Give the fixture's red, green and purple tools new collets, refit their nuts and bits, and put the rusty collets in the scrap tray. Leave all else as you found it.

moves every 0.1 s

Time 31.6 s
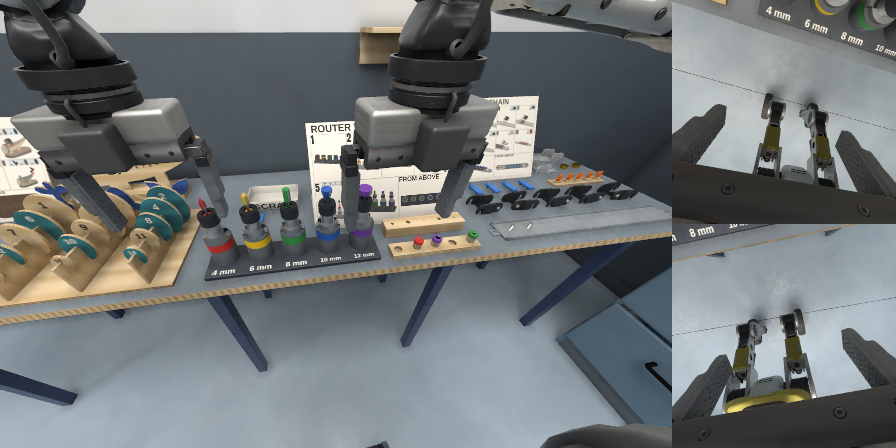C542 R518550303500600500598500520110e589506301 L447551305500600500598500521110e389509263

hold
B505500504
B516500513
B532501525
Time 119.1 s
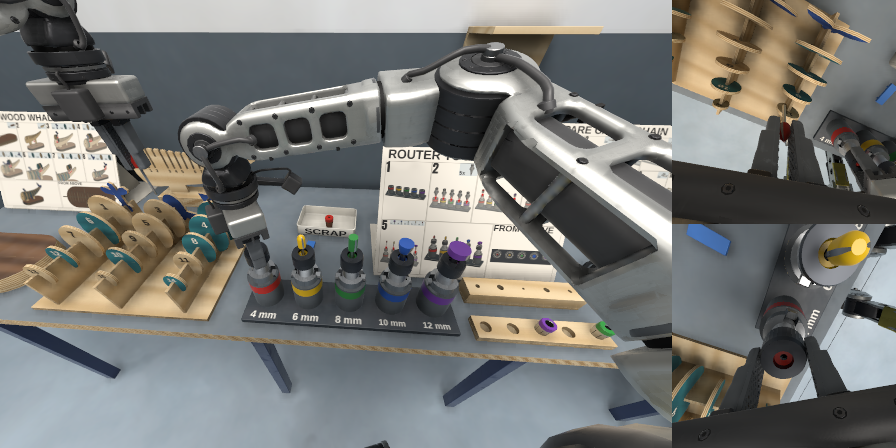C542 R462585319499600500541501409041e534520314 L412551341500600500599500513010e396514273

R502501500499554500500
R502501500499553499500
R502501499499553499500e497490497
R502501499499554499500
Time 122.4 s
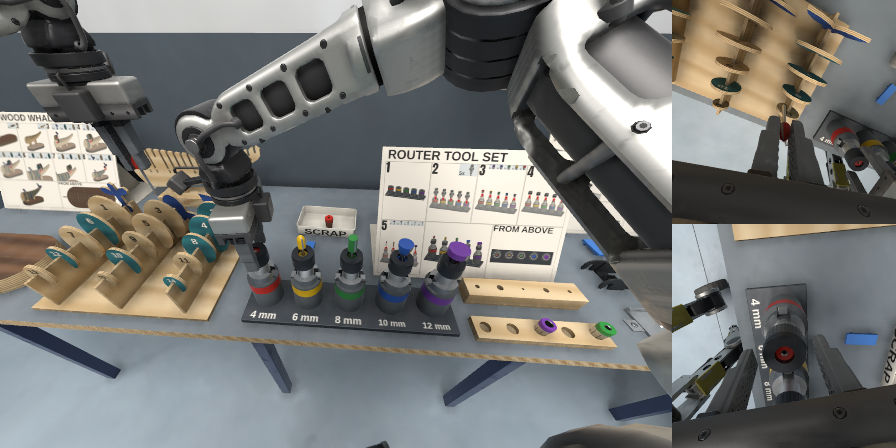C542 R463584319500600500493500600056e528502305 L412552341500600500599500513010e396514273

R505459500
R512453499500500500506 L502500499
R527459498 L511502495500501500500
R542472497 L523505490500502500500
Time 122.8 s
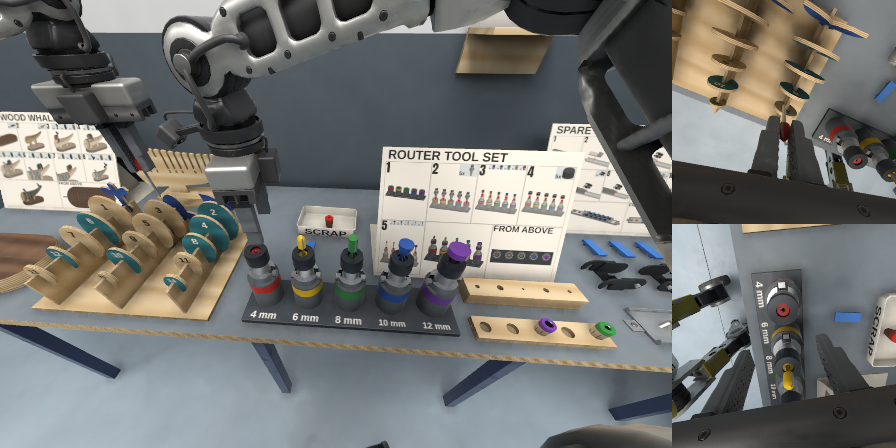C542 R471565318500600500493500600062e536493302 L416552340500600500599500512010e395514273

R552486497 L535507485500504500500
R555496497 L542509482500505500500
R556500497 L545510480500505500500e501497500
R556500497 L546510480500505499500
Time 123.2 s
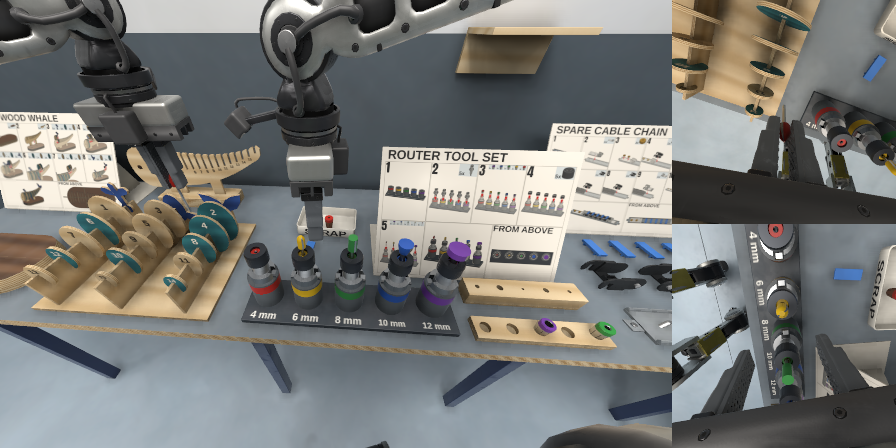C542 R494562317499600500493500600062e558488299 L433556332499600500600501505010e394514272

R557501497 L547509480500506499500
R556501496 L547509480499506500500
R556501497 L546509480499505500500
R557500497 L543509481500505499500
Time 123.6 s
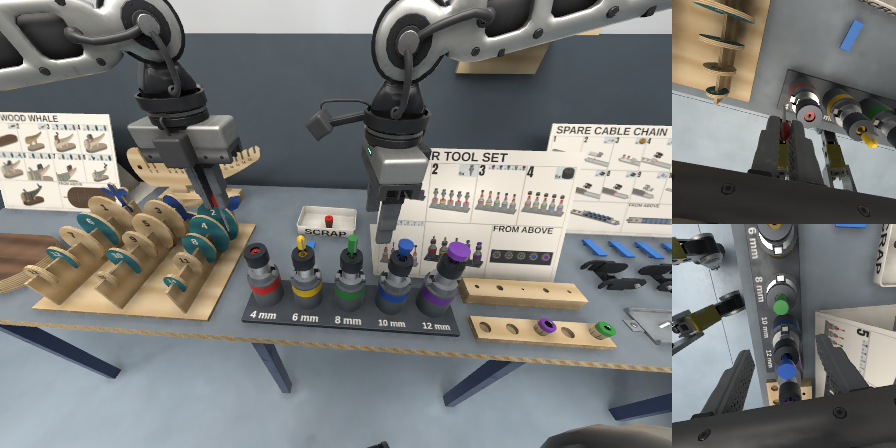C542 R518562315499600500493500600062e581490293 L453560323500600500600500497010e398514275

R556500497 L535508485500504499500
R556500496e552528478 L526506489500503500500
R556501497e552541479 L514503494
R557501497e548549478
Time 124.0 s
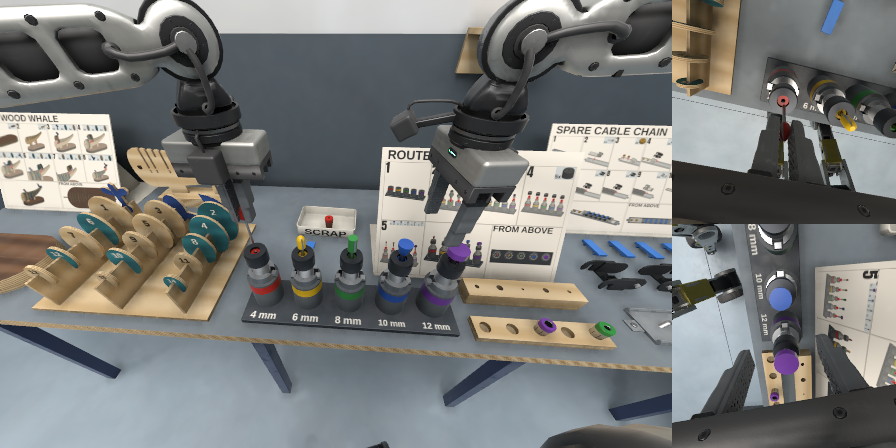C542 R541562314499600500492500600062e604502284 L462562319500600500600500493010e403513279

R556501497e542550474
R554501497
R546501497 L500500500
R534500498
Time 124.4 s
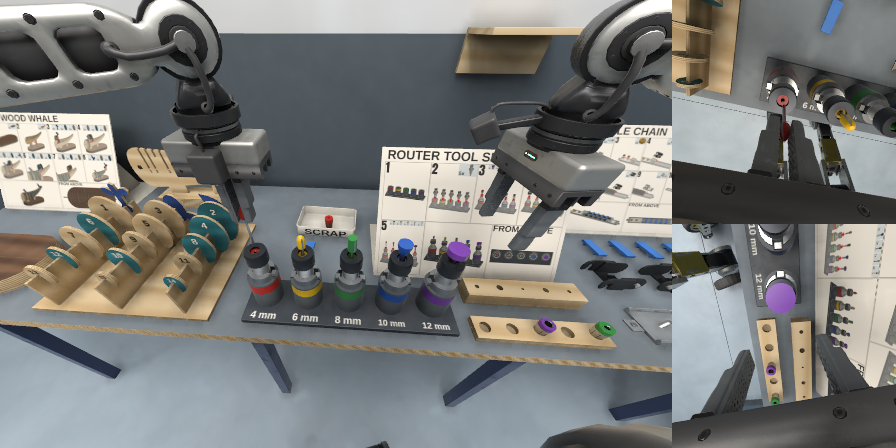C542 R560562312499600500492500600062e619521272 L462562319500600500600500493010e403514279

R518500499
hold
R501500501
hold
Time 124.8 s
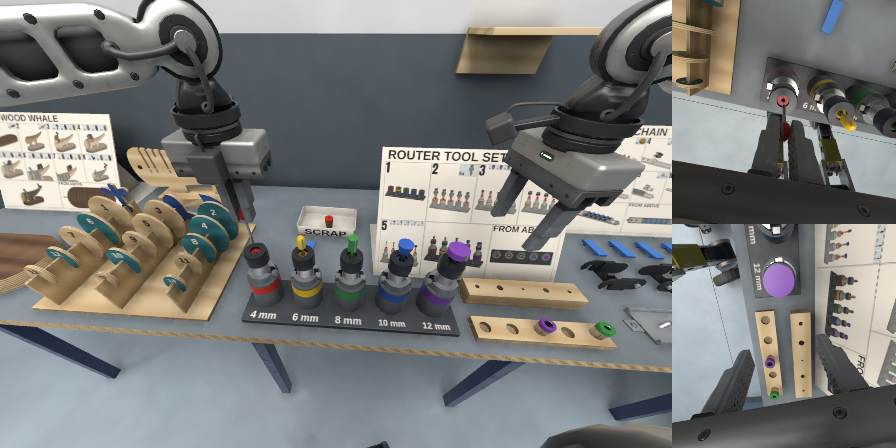C542 R565562312500600500492500600062e621525270 L462562319500600500600500494010e403514279

L500501500
L499507499
L499514499
L499514500e498503500
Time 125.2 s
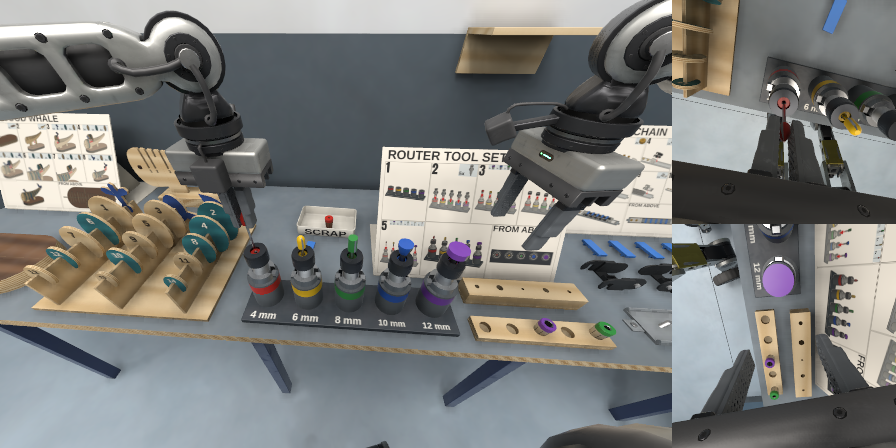C542 R565562312500600500492500600062e621525270 L462566319500600500600500493010e402515279

L500511500
L500509500
L500508500
hold
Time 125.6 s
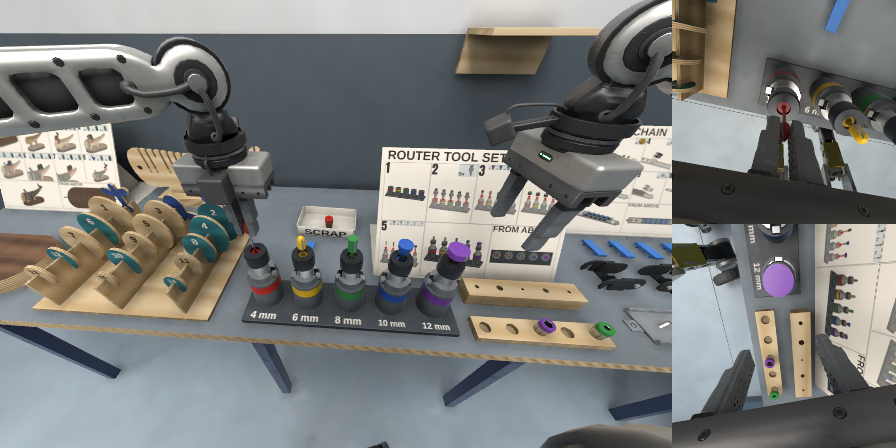C542 R565563312500600500492500600062e621525270 L462570319500600500600500494010e402516279

L500501500
hold
hold
L500510500
L500520500
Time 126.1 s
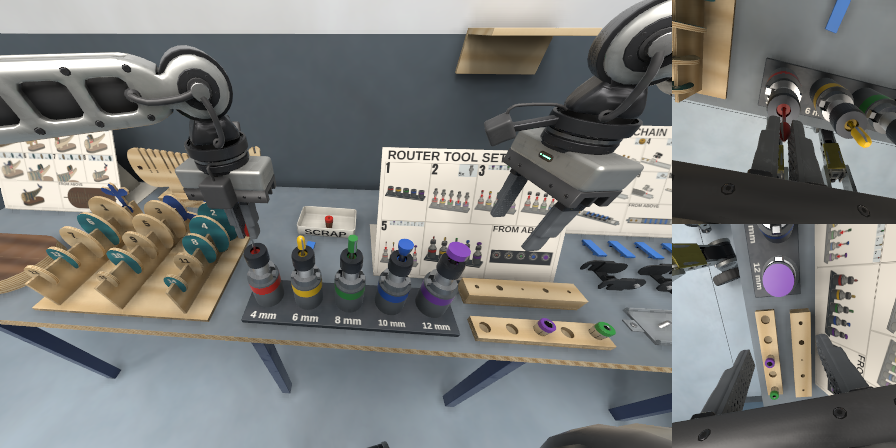C541 R565563312500600500493500600062e621525270 L462573319500600500600500493010e402517279

R500500500 L500520500
L500514500
L500507500
hold
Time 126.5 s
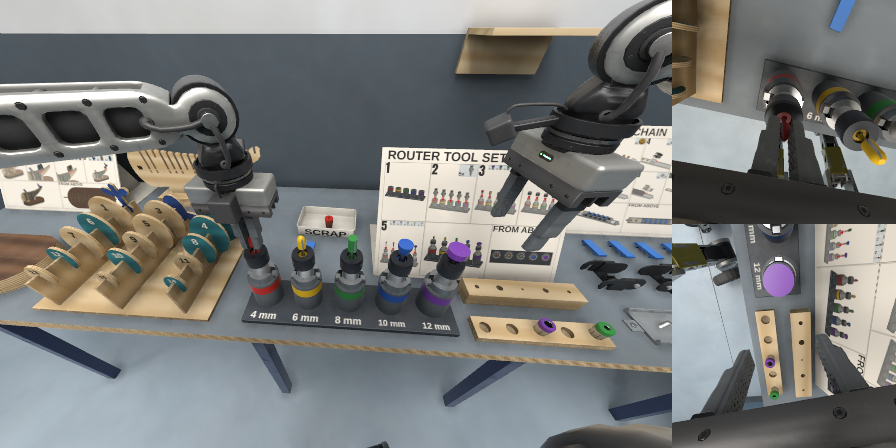C541 R565563312500600500493500600062e621525270 L462578319500600500600500494010e401520280

L500501500
hold
L500501500500501500522
hold
hold
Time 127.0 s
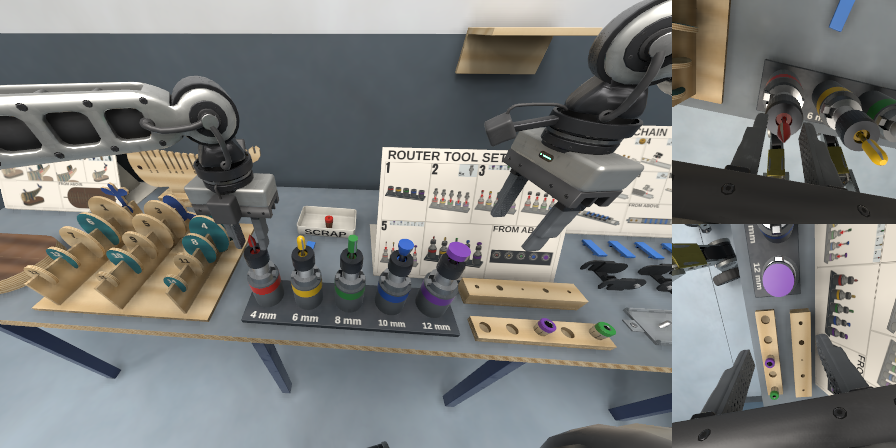C542 R565563312500600500493500600062e621525270 L462578319500600500600500493032e401520280

hold
L500498500
L500488500
L500476500
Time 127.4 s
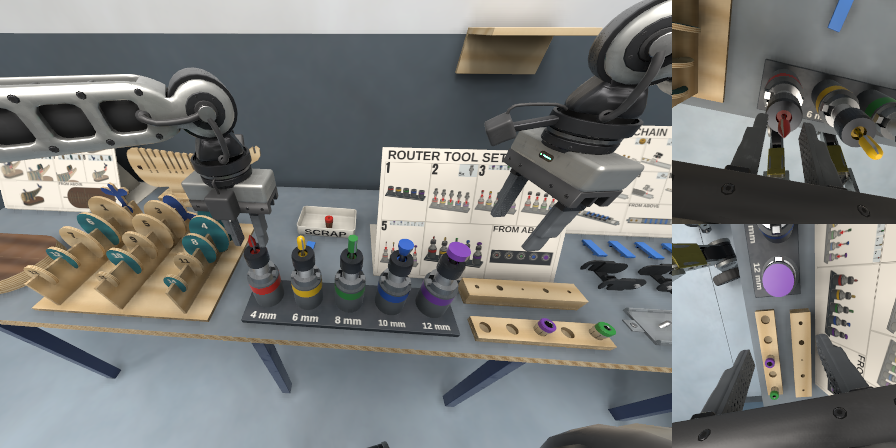C542 R565563312500600500493500600062e621525270 L462574319500600500600500493032e401519280

L500463500
L503457500500500500508
L517466499e515480502
L532480498
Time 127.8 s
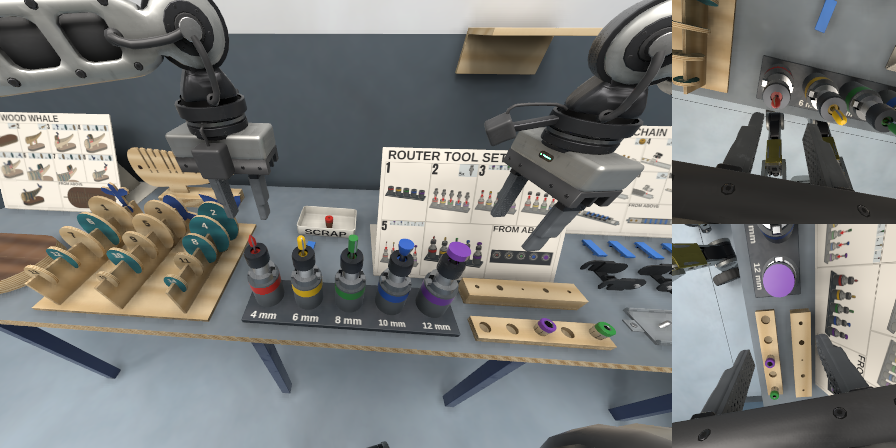C541 R565562312500600500492500600062e621525270 L465560319500600501600500493040e405512279

L543493497
L548500497
L549503497
L549504497
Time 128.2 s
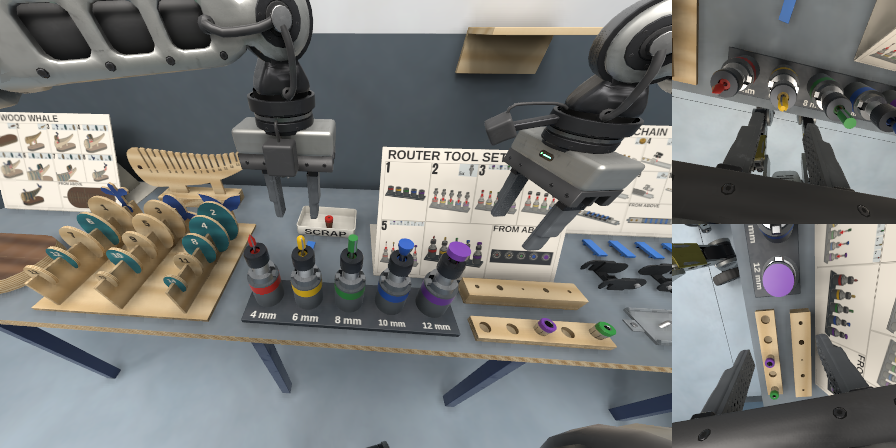C542 R565562312500600500493500600062e621525270 L486559317499600500600501493040e420509286

L549504497
L547504497e540498508
L536506497e531499505
L523508498e520502503
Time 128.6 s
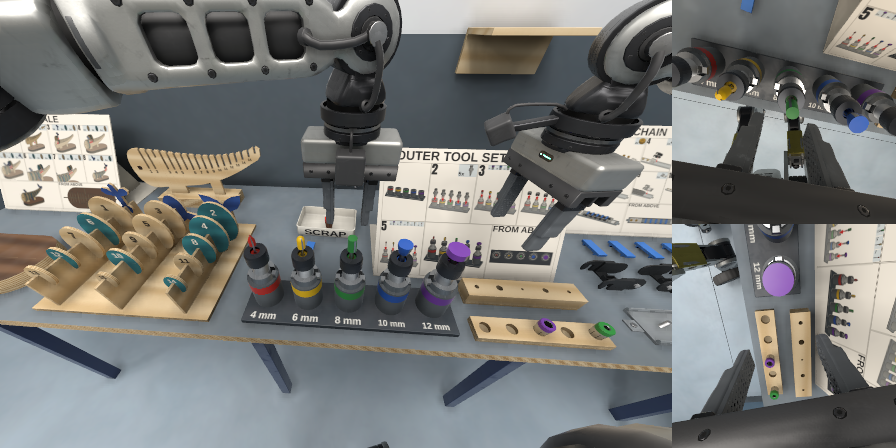C542 R565563312500600500493500600062e621525270 L503561316499600500600501493040e436509289

L511506500e509502501
hold
L500500500
hold
L500502500
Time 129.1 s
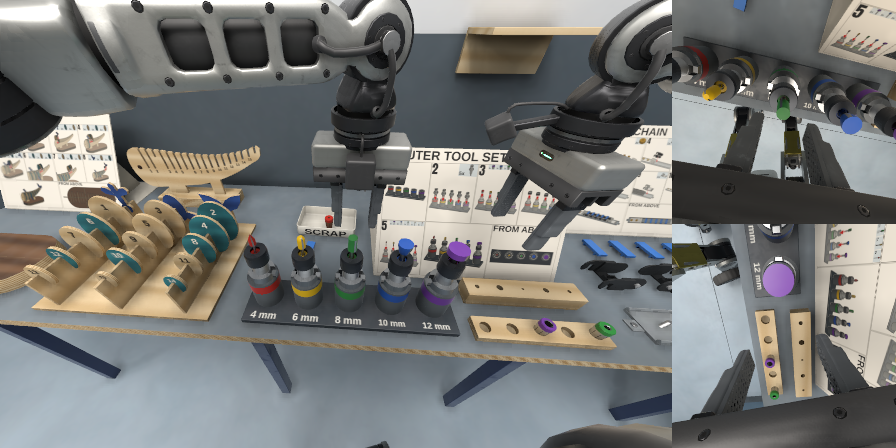C542 R565562312500600500493500600062e621525270 L506562316500600500600500493040e439509290

L500510500
L499520500
L499527500
L499528500
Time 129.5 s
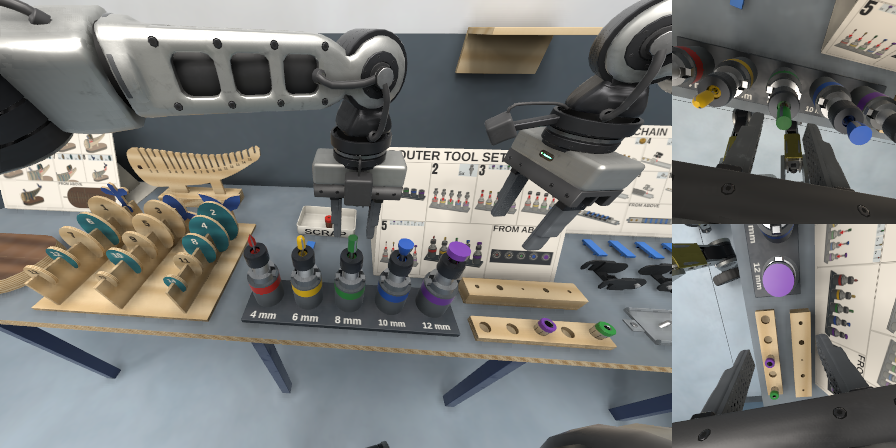C542 R565562312500600500492500600062e621525270 L505570316500600500600500493040e438513291

L499524499
L500517500
L500509500
hold
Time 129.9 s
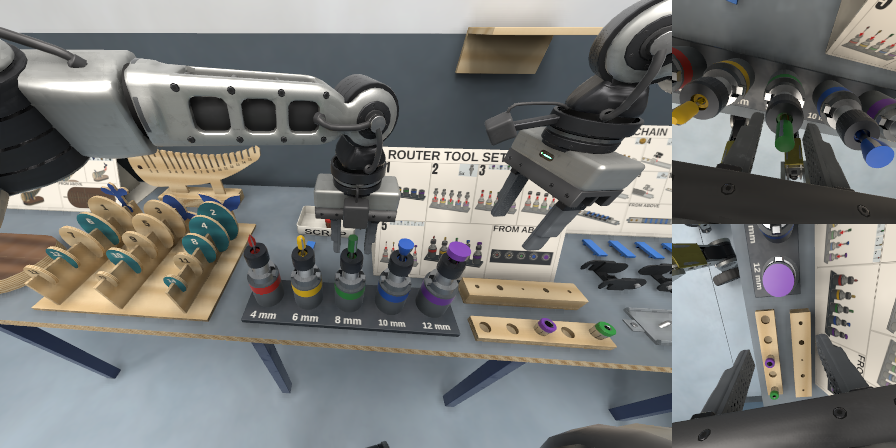C542 R565562312500600500493500600062e621525270 L505577316500600500600500493040e438516292

hold
L500499500500499500460
hold
hold
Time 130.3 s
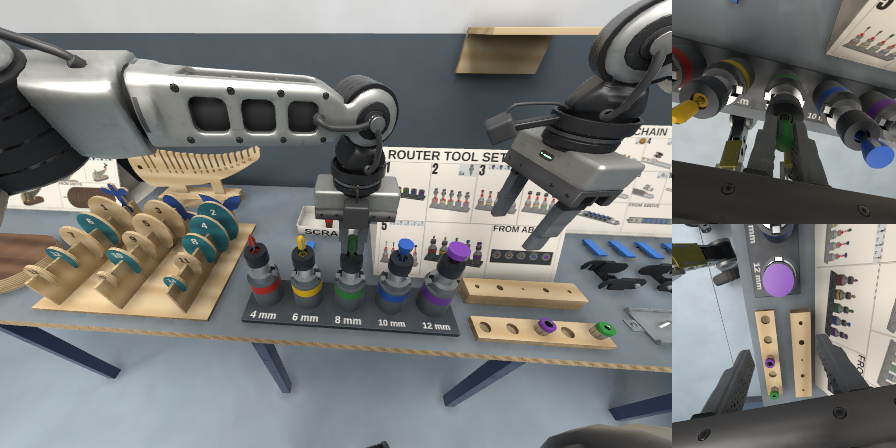C542 R565562312500600500493500600062e621525270 L505577316500600500600500494015e437516292

hold
hold
hold
L500488500
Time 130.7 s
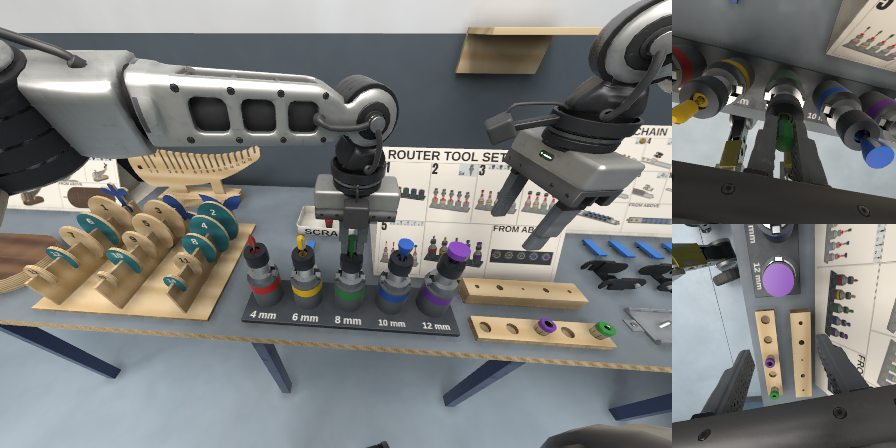C542 R565562312500600500493500600062e621525270 L505577316500600500600500494015e437516292

L500475500
L500462500
R498500500 L497455500
R487502501500499500500 L487456500
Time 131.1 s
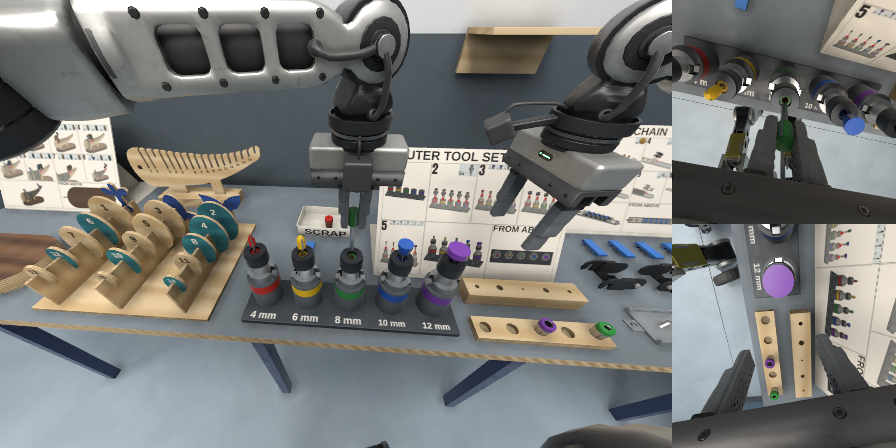C542 R564562312500600500492500600062e620524270 L504560316500600501600500494015e437510290

R473504502500497500500 L474464500
R458505503500496500500 L461478499
R449507503500495500500e471462531 L453489498e459495488
R445508503500495500500 L450496498e456498486
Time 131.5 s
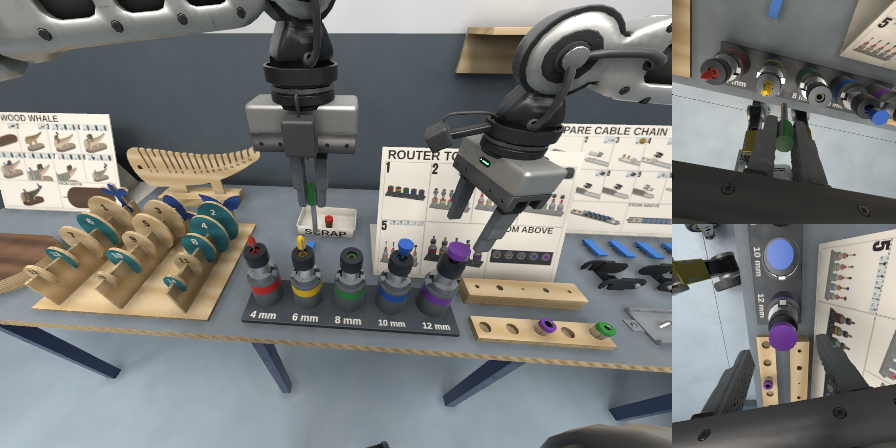C542 R546565313501600500486500599062e612513280 L488552315500600501600500494015e425506286

R445508503500495500500 L449497498e458502485
R445508503500495501500 L450497499e460504483
R445508503500495501500 L450496499e462505481
R445507503501495501500 L450496498e464505480
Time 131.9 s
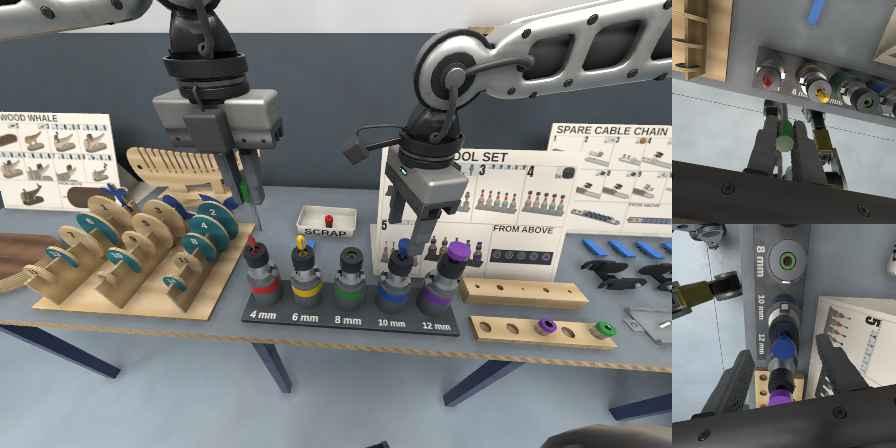C542 R523568315501600499479501598062e593501294 L466550315500600501600500494015e407507279

R447507503501495501500 L453497498e468506480
R456506503500495501500 L464501499e476507484
R468504502 L476505499e484506489
R483502502500498501500 L488504500
